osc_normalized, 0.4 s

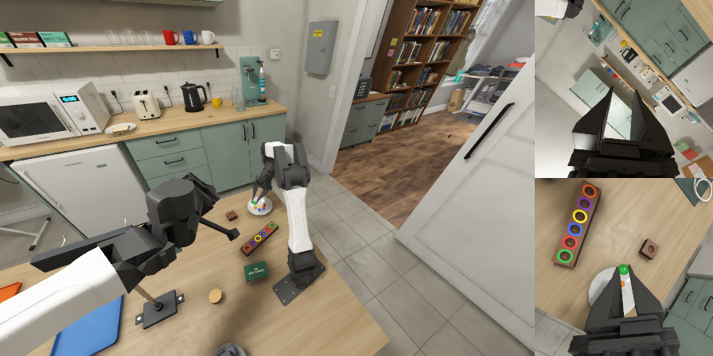R 381 -323 98, -5 57 -82, 71 59 37, 15. L 311 -133 308, 89 -43 -15, 29 78 -55, 34. Camera -90 -50 658, 63 -46 -62, -59 -81 0

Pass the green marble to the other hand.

[-0.180, 0.224, 0.091, 0.325, 0.042, -0.230, 0.65, -0.170, -0.157, -0.283, -0.304, -0.030, -0.147, 0.10]
